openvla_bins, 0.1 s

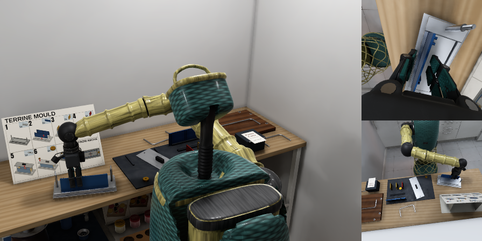R -449 256 1785, 1 90 44, -22 -42 88, 35. Base. Camera 1073, 1 -90 -43

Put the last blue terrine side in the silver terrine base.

128 128 128 128 128 128 80 128 128 128
